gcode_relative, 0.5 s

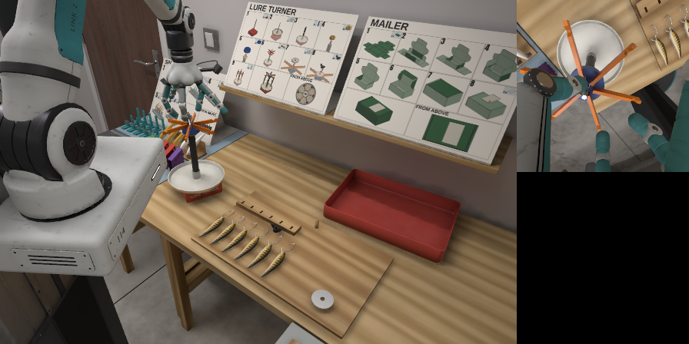R 141 510 1125, 0 -5 -100, -53 -84 4, 64, tips 0 -41 147, 112 -36 129, 23 32 146, -23 32 147, -112 -37 130. Base. Camera 420 -452 1561, -6 83 -56, 100 7 -1

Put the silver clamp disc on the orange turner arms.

G91 G1 X97.8 Y-90.6 Z-34.3 A0.4 B-0.8 C-19.5 S73.7
